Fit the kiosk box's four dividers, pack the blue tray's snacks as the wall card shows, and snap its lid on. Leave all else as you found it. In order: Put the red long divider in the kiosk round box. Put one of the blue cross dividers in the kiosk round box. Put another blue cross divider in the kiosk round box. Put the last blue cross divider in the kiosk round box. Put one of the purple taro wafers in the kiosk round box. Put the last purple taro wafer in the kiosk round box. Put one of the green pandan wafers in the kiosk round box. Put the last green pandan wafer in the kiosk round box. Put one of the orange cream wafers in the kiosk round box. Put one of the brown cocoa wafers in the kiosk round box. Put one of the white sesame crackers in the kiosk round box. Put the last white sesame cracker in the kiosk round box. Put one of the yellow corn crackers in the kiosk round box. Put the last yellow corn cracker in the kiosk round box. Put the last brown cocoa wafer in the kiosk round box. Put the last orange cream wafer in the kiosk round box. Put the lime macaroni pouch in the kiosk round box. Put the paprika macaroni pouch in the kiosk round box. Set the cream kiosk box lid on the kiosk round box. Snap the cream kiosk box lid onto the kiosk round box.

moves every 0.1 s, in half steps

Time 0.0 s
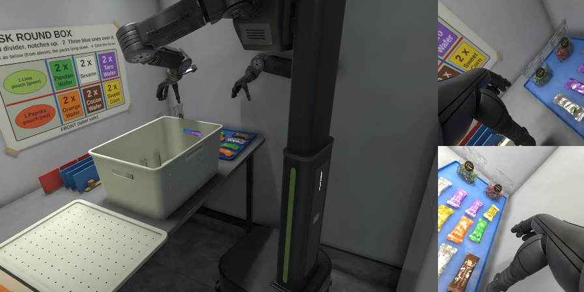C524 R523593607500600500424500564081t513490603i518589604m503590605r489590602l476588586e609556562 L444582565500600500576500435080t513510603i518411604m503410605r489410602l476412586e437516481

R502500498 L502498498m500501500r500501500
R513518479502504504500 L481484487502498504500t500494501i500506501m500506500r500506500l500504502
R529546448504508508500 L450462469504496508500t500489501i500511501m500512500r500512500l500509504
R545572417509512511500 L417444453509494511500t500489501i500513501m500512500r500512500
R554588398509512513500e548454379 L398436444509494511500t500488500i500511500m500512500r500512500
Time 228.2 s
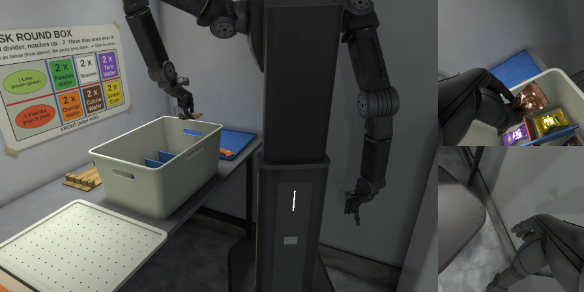C524 R624684486500598479499521598081t513490603i518589604m503590605r489590602l476588586e618564468 L468583513516598493466498406008t513475604i513446606m505464562r492466555l482467549e441469481

L490498374501494492500
L494498412500496494500
hold
hold
hold
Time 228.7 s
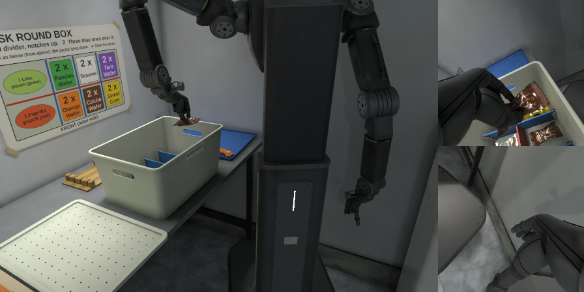C524 R624684486500598479499521598081t513490603i518589604m503590605r489590602l476588586e618564468 L467583499520598493468500405008t513475604i513446606m505464562r492466555l482467549e442468481

hold
hold
hold
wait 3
L500542502
L500584502
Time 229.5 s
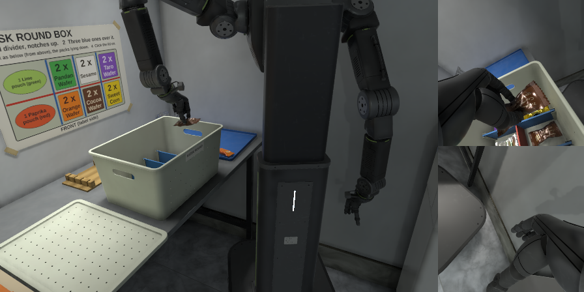C524 R624684486500598479499521598081t513490603i518589604m503590605r489590602l476588586e618564468 L467584499520598493468500405008t513475604i513446606m505464562r492466555l482467549e442469481

L500608504e441618526
L500606502e424628595
L500602502e423634641
L500612502e440658656
L500624502
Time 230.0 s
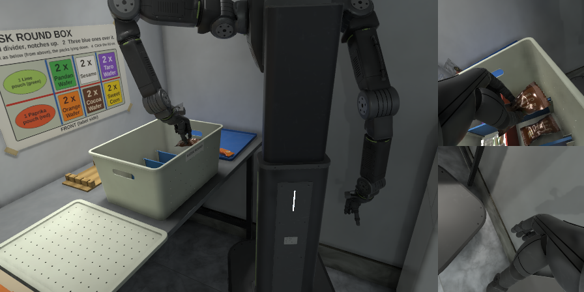C524 R624684486500598479499521598081t513490603i518589604m503590605r489590602l476588586e618564468 L467605499521598494468501405008t513475604i513446606m505464562r492466555l482467549e429494497

L502626500
L502618500e511646577
L500600502e519614543
L500584502e521588517
L500574502e520570505
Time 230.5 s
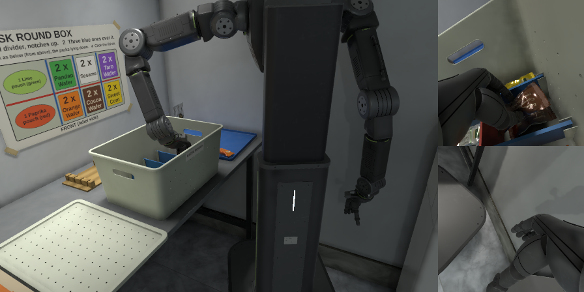C524 R624684486500598479499521598081t513490603i518589604m503590605r489590602l476588586e618564468 L467627499521598493468500405008t513475604i513446606m505464562r492466555l482467549e429522513

L498564502e518556499
L500544502t500501500i500499500
Lt500505500i500495500r500500501
Lt500507500i500493500m500500501
hold
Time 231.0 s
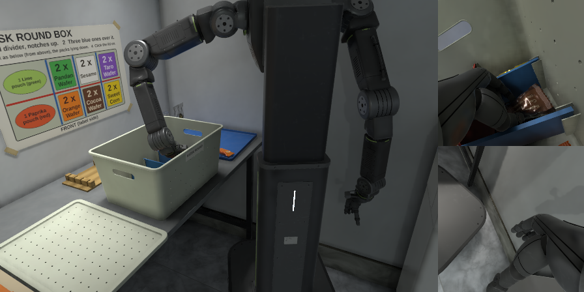C524 R624684486500598479499521598081t513490603i518589604m503590605r489590602l476588586e618564468 L466636499520598493468500405013t513479605i513442606m505464562r492466555l482467550e432530513

hold
hold
hold
Lt500501500
Li499499500
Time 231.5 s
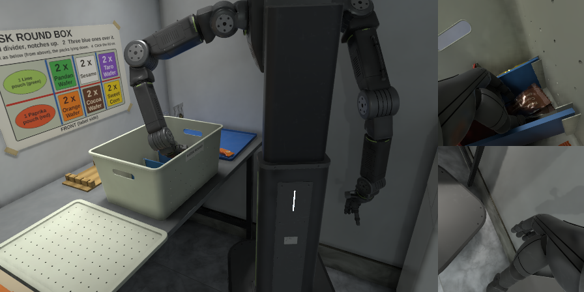C524 R624684486500598479499521598081t513490603i518589604m503590605r489590602l476588586e618564468 L466636499520598493468500405017t513482604i513439606m505464562r492466555l482467550e432530513

hold
hold
Lt500502500
L500494502t500501500i500501500
L500476502t500497499i500504499m500500499r500500499
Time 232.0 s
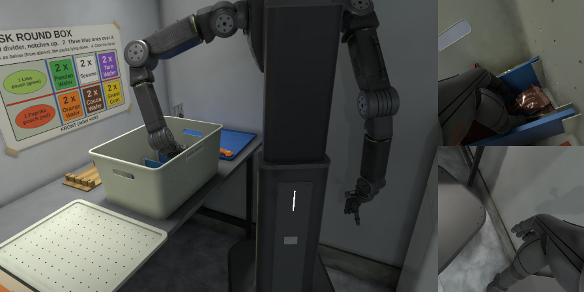C524 R624684486500598479499521598081t513490603i518589604m503590605r489590602l476588586e618564468 L466636499520598493468500405018t513482604i512439606m505464562r492466555l482467550e432529513

L500452500m500500498r500500498l500500499e483448483
L502414500t500497500e474408474
L502382500m500500498r500500498l500500498
L502360502t500500501i500499501m500500502r500500502l500500501
L502352504t500499500i500501500m500500501r500500501
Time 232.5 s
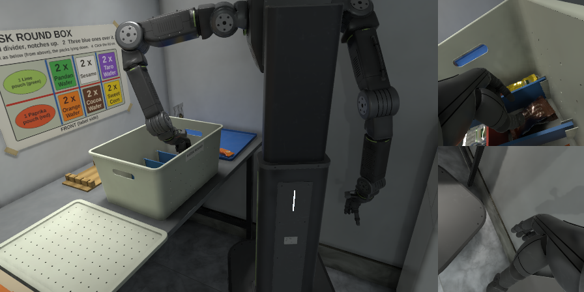C524 R624684486500598479499521598081t513490603i518589604m503590605r489590602l476588586e618564468 L466619499519598493468499405013t513479604i513442605m505464560r492466554l482467548e427512509

L502350504i500502500m500499500r499500500l501500500
L502352508t500504500i500496500m500500501r499500501l500500501
L500358524500502498500t500510500i500490500m500500501r500500501
L495374548500504498500t500514500i500486500l500500501
L485410583498508498500
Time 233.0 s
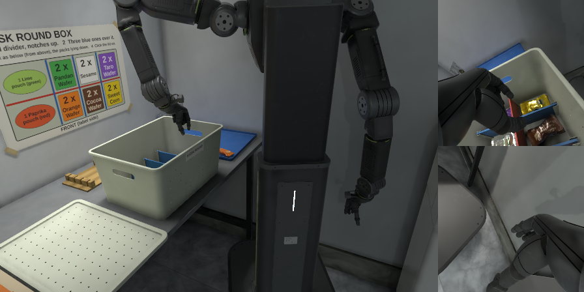C524 R624684486500598479499521598081t513490603i518589604m503590605r489590602l476588586e618564468 L466591502519598492467499405025t513487604i513434605m505464562r492466555l482467550e430480505

L479446616496510498500
L477476638494512498500
L479490648494514500500
L493496649494514500500
L513498647494514502500
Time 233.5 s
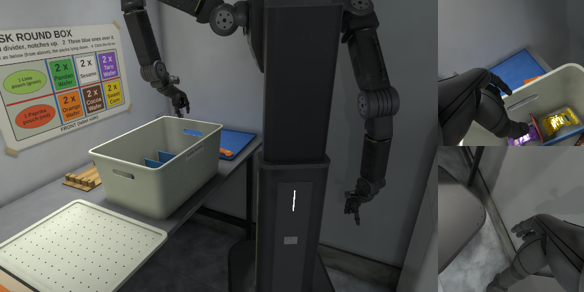C524 R624684486500598479499521598081t513490603i518589604m503590605r489590602l476588586e618564467 L462585527519597487459495409034t513493604i513429605m505464562r492466555l482467550e435468510

L545498639494514502500
L574498626494514502500
L603498604496514502500
L623502580496514500500
L632514564494516500500
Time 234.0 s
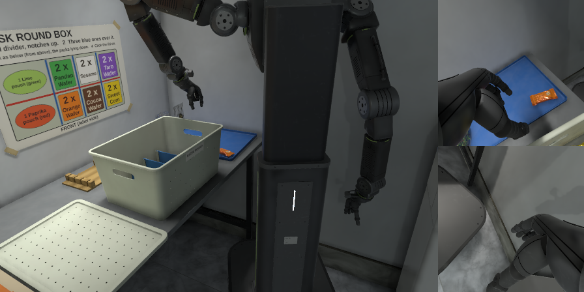C524 R624684486500598479499521598081t513490603i518589604m503590605r489590602l476588586e618564467 L476585550516597480451490413034t513493604i513429605m505464562r492466555l482467550e431478510

L632534554494518500500
L615564549494518502500
L595594542494518504500
L568618530494516504500
L543634517494516504500
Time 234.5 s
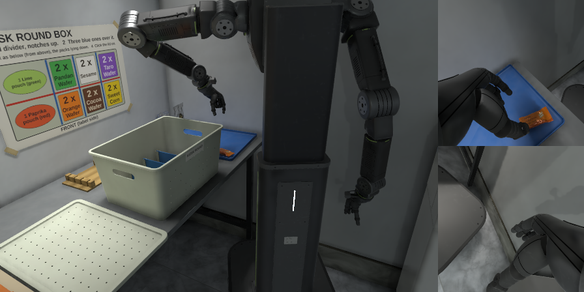C524 R624684486500598479499521598081t513490603i518589604m503590605r489590602l476588586e618564467 L497598558512596474441486420034t513493604i513429605m505464562r492466555l482467550e427511517

L523642509496514502500
L510636503496512502500
L504598500498508502500
L502554500
hold
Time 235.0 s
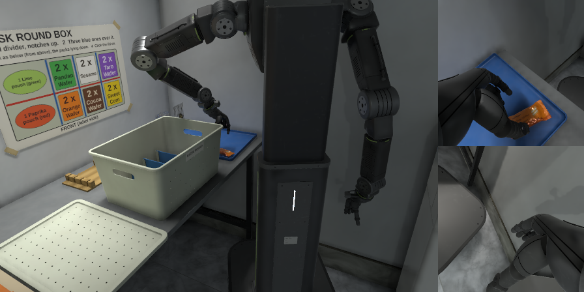C524 R624684486500598479499521598081t513490603i518589604m503590605r489590602l476588586e618564467 L500621559509595470435483426034t513493604i513429605m505464562r492466555l482467550e432529524

hold
hold
L502506500
L502542500500502500500
L502582498
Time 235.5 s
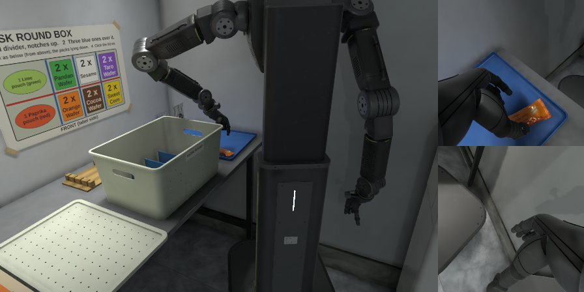C524 R624684486500598479499521598081t513490603i518589604m503590605r489590602l476588586e618564467 L500623559509595470435483426034t513493604i513429605m505464562r492466555l482467550e433530524

L502600498
L502594498500502500500
L500574500
L500556500
L500536500
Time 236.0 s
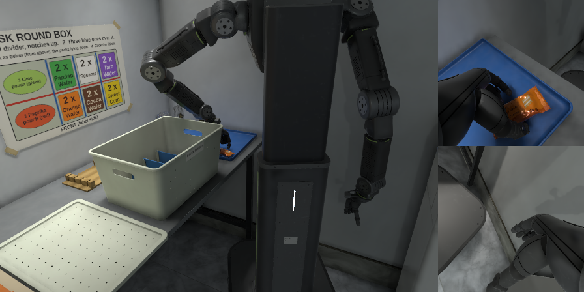C524 R624684486500598479499521598081t513490603i518589604m503590605r489590602l476588586e618564467 L500640559509595470434483427034t513493604i513429605m505464562r492466555l482467550e439540528

L500518500
hold
Lt500493500i500506500
Lt500487500i500512500
Lt500487500i500513500
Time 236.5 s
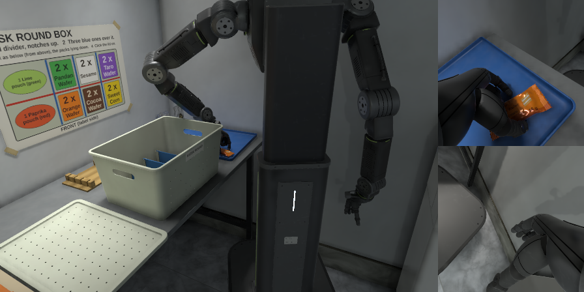C524 R624684486500598479499521598081t513490603i518589604m503590605r489590602l476588586e618564468 L500642559509595471434484426027t513488604i513432605m505464562r492466555l482467550e439541528

Lt500493500i500509500
Li500503500m500500499r500500499l500500499
Lt500497500i500502500m500500498r500500498l500500498
Li500503500m500500497r500500497
Lt500496500m500500497l501500498
L500494498t500496499i500504499r500500498
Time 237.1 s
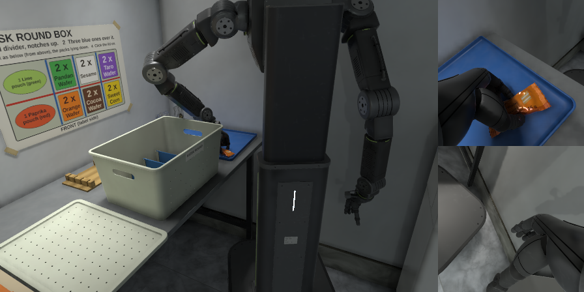C524 R624684486500598479499521598081t513490603i518589604m503590605r489590602l476588586e618564467 L500642559509595470434483427014t513479605i513441605m505464559r492466553l482467548e440542528

L500478498t500496499m500500498l500499498
L502452500i500504499r500499499
L502426500i500503500
L502424500
hold
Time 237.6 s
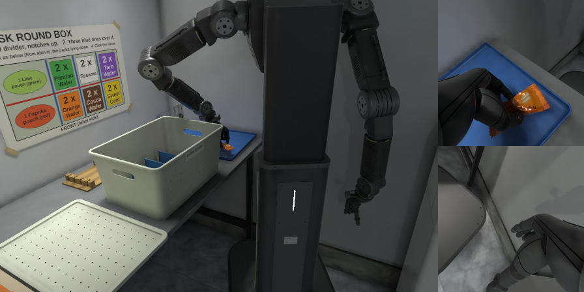C524 R624684486500598479499521598081t513490603i518589604m503590605r489590602l476588586e618564467 L500633559508595470434483427010t513477604i513444605m506464557r492465551l482466546e436536526

L500474500t500498500i500502500
hold
L502496500t500497500i500502500
Li500503500
Li500502500
